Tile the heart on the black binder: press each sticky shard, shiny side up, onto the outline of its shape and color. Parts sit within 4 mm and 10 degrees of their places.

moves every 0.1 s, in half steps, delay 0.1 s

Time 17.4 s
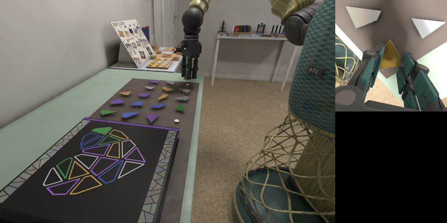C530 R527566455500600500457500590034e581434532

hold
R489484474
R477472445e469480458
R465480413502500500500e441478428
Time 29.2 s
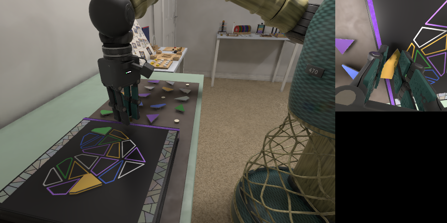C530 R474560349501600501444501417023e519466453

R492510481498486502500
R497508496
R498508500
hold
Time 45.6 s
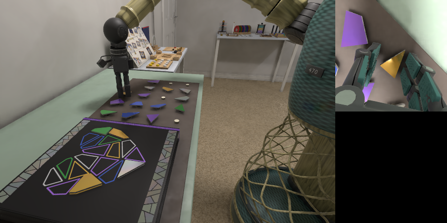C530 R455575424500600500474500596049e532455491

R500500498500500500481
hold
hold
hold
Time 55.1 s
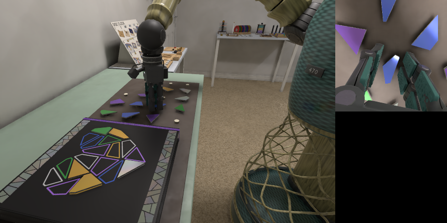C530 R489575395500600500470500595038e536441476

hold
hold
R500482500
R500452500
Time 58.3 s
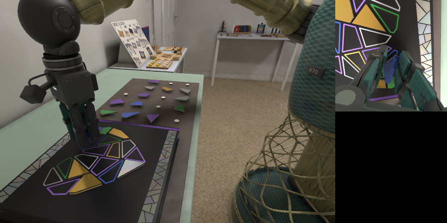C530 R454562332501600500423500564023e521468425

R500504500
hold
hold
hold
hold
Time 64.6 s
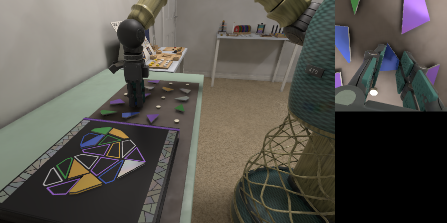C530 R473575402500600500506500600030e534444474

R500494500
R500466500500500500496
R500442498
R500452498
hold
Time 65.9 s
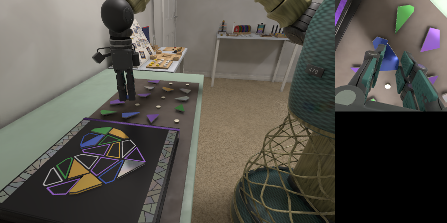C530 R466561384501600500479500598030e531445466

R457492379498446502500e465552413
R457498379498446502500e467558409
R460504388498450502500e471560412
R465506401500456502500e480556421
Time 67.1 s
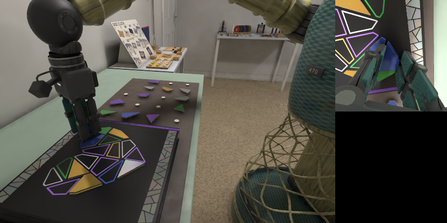C530 R451563340500600500422500563030e520468432

hold
hold
hold
R500500502
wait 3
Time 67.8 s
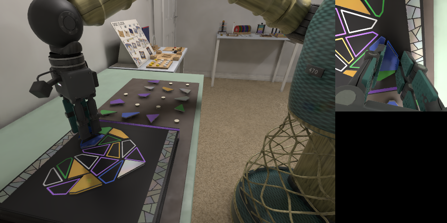C530 R451563341500600500422500563030e520468432

R500508498
R500514498
R500514498
R500508500500500500510
R500502500500500500507
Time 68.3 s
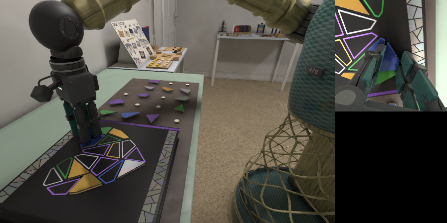C530 R451566341500600500422500563030e519469431

hold
hold
hold
R502494500
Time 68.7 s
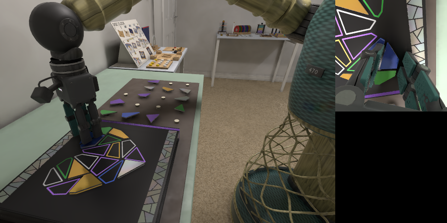C530 R451566341500600500422500563037e519469431

R496488499500500502500
R472488496494500515500
R451494492491500525500
R462502495493500519500
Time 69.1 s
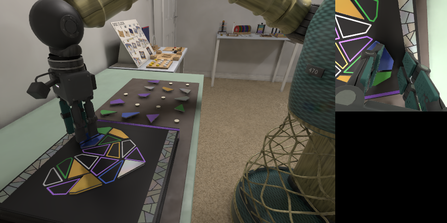C530 R447564340493600497422497563037e520468432

R486510498
R498518500e497510506
R500522500e494516503
hold
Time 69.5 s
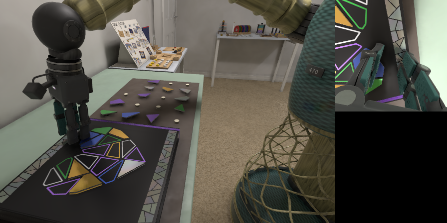C530 R444565339487599495423493563037e520468432

R498520502
R498520502500500502500
hold
hold
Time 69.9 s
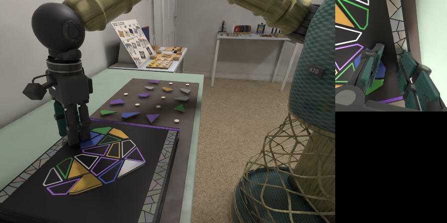C530 R444566339488599494423495563037e519469432

R496492503
R497468508502500502523
R507464527503498496500
R521476553506498489500
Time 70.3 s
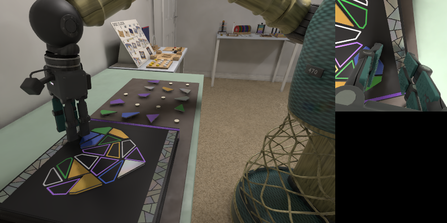C530 R444562340489599495422494563051e520467433

R529492586508496485500e499486566
R536496610508494483500e502484591
R541496622504494488500e510474606
R543498623501494496500e519468615
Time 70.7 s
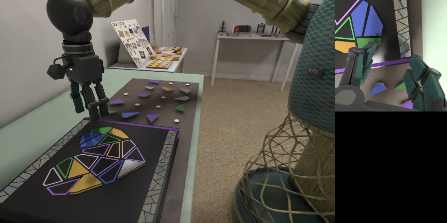C530 R450560360499600500420499560061e521463446

R541500620500494498500e525470614
R541502620502494498500e528476611
R541506620502494498500e532480609
R541506620500494498500e536486610
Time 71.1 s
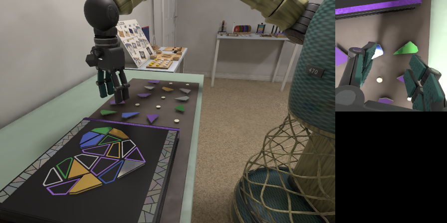C530 R459560386499600500417499556061e526456471

R540508622500496498500e540492610
R540510622500494498500e543496606
R541512622502494498500e547500605
R541514618502494498500e549504601
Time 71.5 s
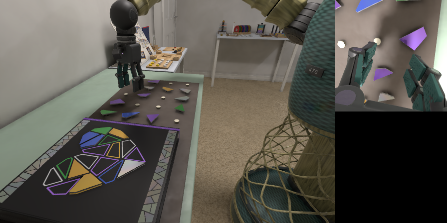C530 R468562412500600499415500553061e535454495

R538514610e548508593
R534514597500496498500e544512580
R525514572e535512559
R516512546502498500500e522508535
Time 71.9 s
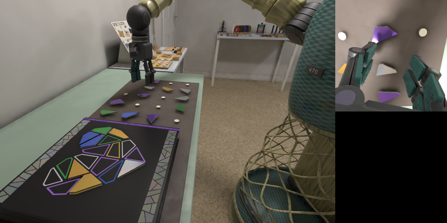C530 R475566435500600499414501550061e545456515

R505506521502498500500
hold
hold
hold
R504522499500498500500
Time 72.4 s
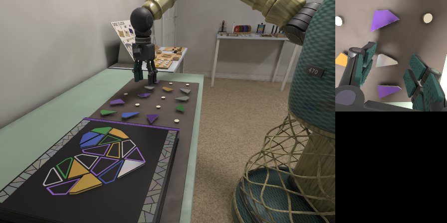C530 R476567439500600500413500549061e548457520

R506544497500496500500
R504542499
R500524498
R500510498
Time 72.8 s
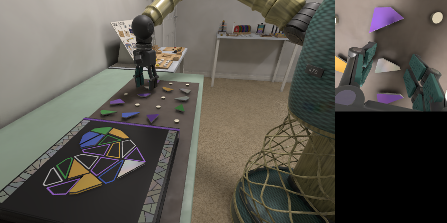C530 R477574439500600500412500548061e546459519

hold
hold
R502498500500500500481
hold
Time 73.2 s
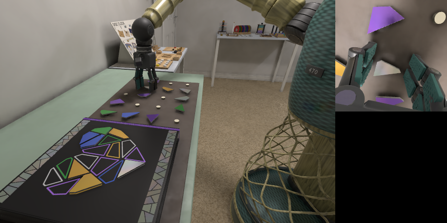C530 R477575439500600500412500548061e545459519

hold
R500500498
R500494498e500504502
R500468500e509492507
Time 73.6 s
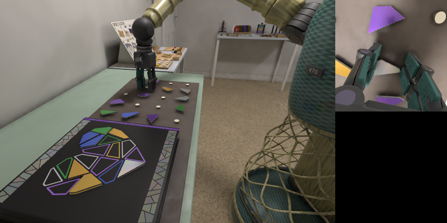C530 R477575439500600500412500548046e545459519

R500442500e517480508
R502452498e514484504
Re504496501
hold
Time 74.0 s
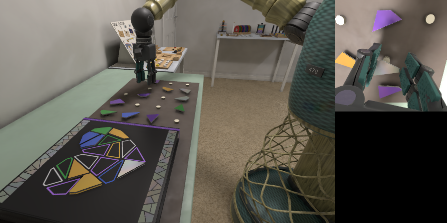C530 R477566439500600499412500548046e548457521

hold
R493486473500504500500
R485472442502508500500
R476480408502512500500e458480422
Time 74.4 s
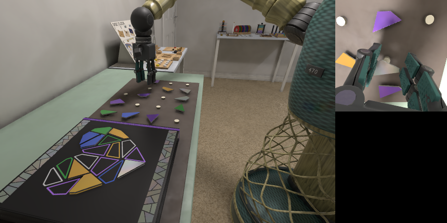C530 R477567438500600499412501548046e547456519

R469492385500516500500e446490404
R466496377500518500500e446494392
R466494375500520502500e452496391
R466490373498520502500e456498389
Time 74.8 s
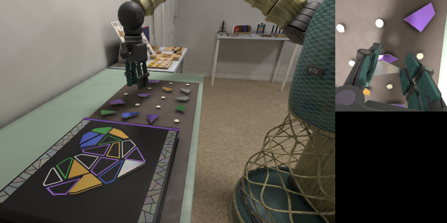C530 R470563414501600501419500558046e537453499

R466488373498518502500e460502388
R466492375500518502500e464508388
R466494375500520502500e468512387
R464494374498520502500e473516385
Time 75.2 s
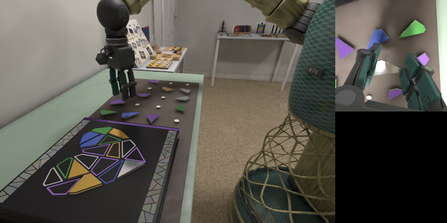C530 R464561390501600501427500568046e528453474

R464494374498518502500e477522384
R466498377500518502500e481528383
R466498375500520502500e485532381
R466498375500520502500e489540380
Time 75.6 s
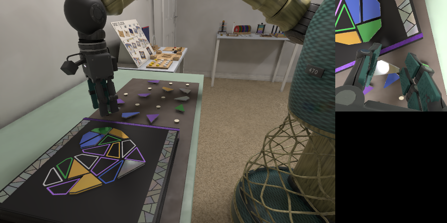C530 R455560360501600501439500579046e523458449

R464500374498518502500
R464502374498518502500
R466504377500520502500
R468506387500518502500e510574376
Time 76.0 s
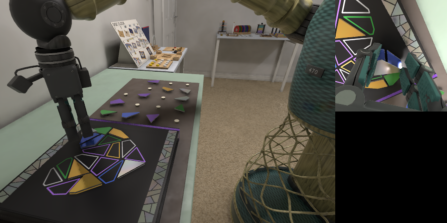C530 R448560333501600500451500587046e521469421

R471506399500516502500e517582387
R477508426500512502500
R486508454499506504500
R492506481
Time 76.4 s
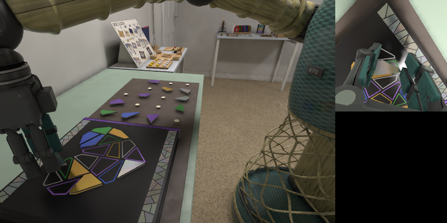C530 R442562311501600500461500592046e525486396

R497506496
R498508502500502500500
hold
R500502500500500500500
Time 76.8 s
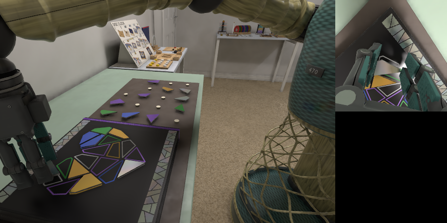C530 R441563308500600500462500593046e526489392

hold
hold
R500510502
R499518504
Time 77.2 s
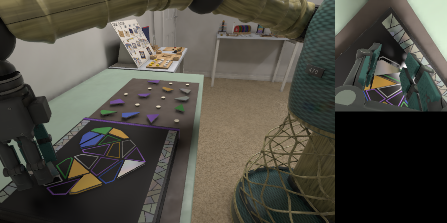C530 R441564308500600500462500593046e526489392

R498518502
R498512500500500500510
R500506500500500500508
hold
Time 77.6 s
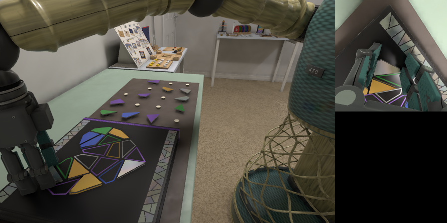C530 R441567309500600500462500593052e525491392

hold
hold
R502490500
R500480502500500502500
R487480519502500516500
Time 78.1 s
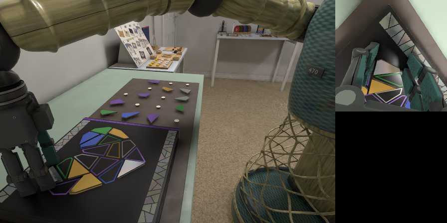C530 R441567309500600500462500593054e525490393

R477490533505500527500
R484500528501500520500
R495510509
R498520500
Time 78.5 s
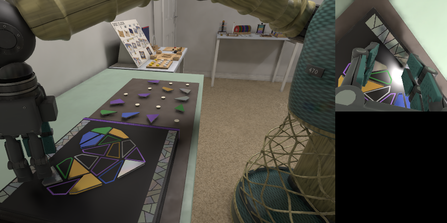C530 R438564314487599502463494593054e525480399

R500522498
R500522500
hold
R500520502504500501500
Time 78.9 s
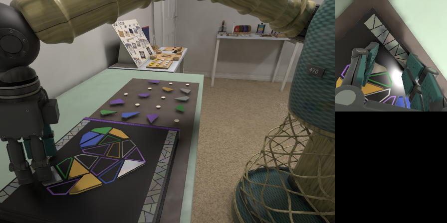C530 R438566313487599500463495593054e525481399

hold
hold
R500492502e502494502
R501468506504498503493e501480506
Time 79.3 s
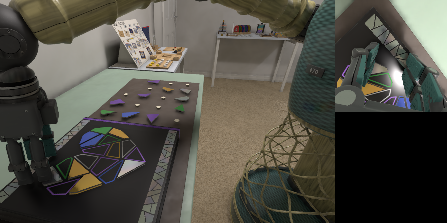C530 R438566313488599500463495593054e524481399

R519464523503490496500
R543474544502480486500
R562488569500470482500
R579496589500460482500e486440621
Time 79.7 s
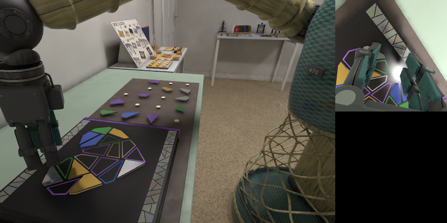C530 R442561318491600501456495590048e524475406

R590494600500456488500e493434632
R592494601501454494500e503436630
R592498599501454496500e508446622
R590502596501454496500e513456619
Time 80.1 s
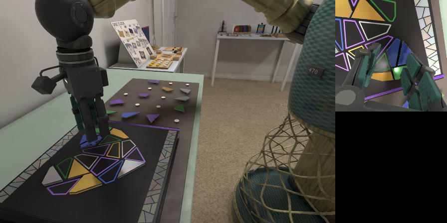C530 R460560338499600500430499572048e523460433

R590504600500454498500e517462615
R590506600502456498500e520470611
R590506598502456498500e522478610
R590508598500454498500e526482610
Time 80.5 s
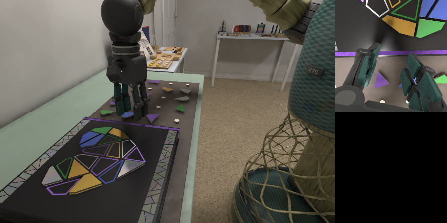C530 R480561360499600500411499545048e527451458

R590512600500454498500e528488609
R588512598502456498500e529494605
R583514591502458498500e530500597
R572514580502464498500e527504584
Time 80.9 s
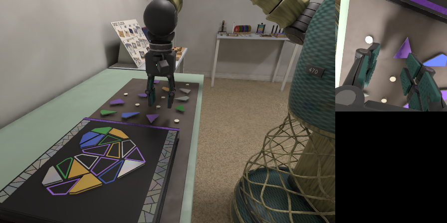C530 R499563381499600500401499513048e533448481

R553514557503472496500e519508559
R534512537501482496500
R516508516500492498500
hold
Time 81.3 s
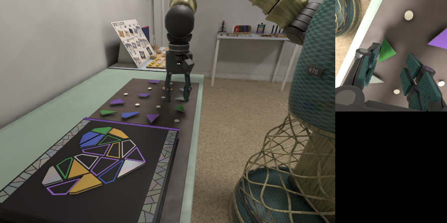C530 R511566394500600500400500491048e538449495

hold
R500500500
R500504500
R500524500
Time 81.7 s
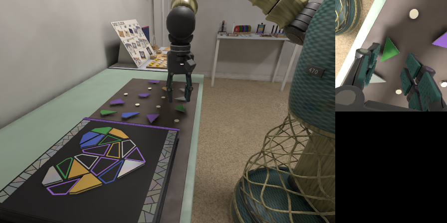C530 R511567395500600500400500491048e538449496

R502542498
R502540498
R500526500
R500512500
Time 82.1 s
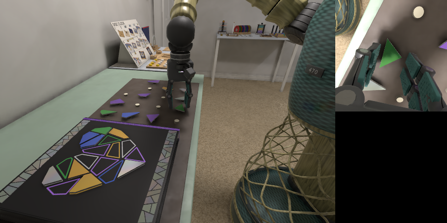C530 R511573395500600500400500491048e535451493

hold
hold
R502500500500500500482
Re499504504
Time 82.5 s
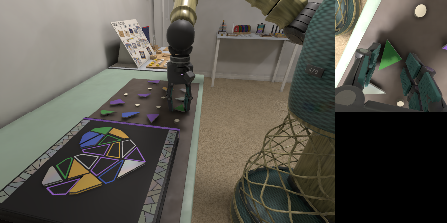C530 R511575395500600500400500491048e535452493

hold
hold
R500494498
R500466498502500500496
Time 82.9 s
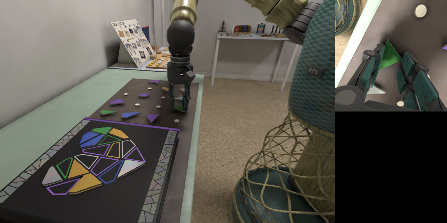C530 R512575395500600500400500491033e535452493

R500440500e520476515
R502454500500500500500
R500484500
hold
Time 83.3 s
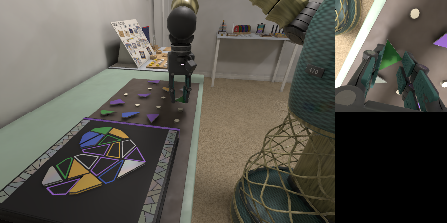C530 R512566395500600500400500491033e538449495

hold
R486484480500514500500
R467472459500528500500
R446476434500544500500
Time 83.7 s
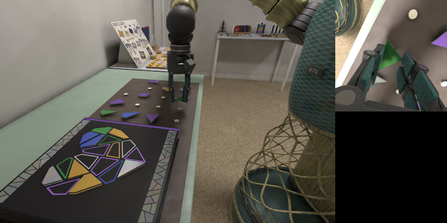C530 R510565393500600500400500495033e538448494

R434488417500556500500e473492410
R429490410500562500500e471500401
R427490410500562502500e477498398
R427490410500562502500e481500397
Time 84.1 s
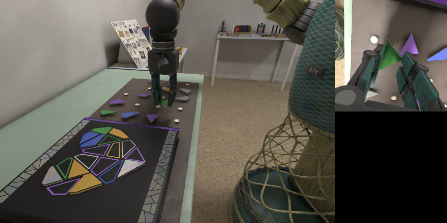C530 R497561377501600501406501533033e533446476

R427492408500562502500e483506397
R427496408500562502500e483512395
R429500412500562502500e485516395
R434504419500558502500e488522404
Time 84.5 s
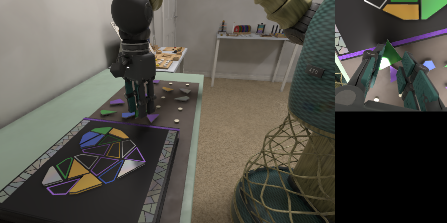C530 R481560357501600501431500572033e528448453

R441508428500550502500
R457510446498538502500
R472510466497524504500
R488510486500512502500
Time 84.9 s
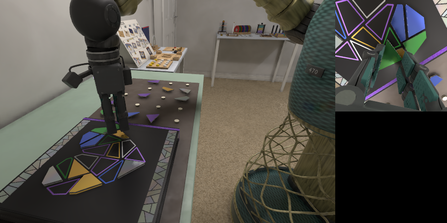C530 R469561342501600500462500592033e526453434

R496510497
R498506500
R500504500
hold
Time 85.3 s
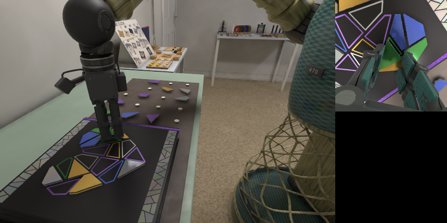C530 R467563340501600500467500594033e526454431

hold
hold
R498508502
R496516503
R496516501
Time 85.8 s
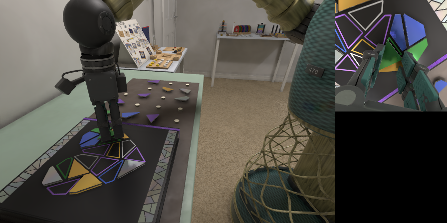C530 R467563340501600500467500594033e526455431

R498508500500500502510
R502502500500500502508
R502500500
hold
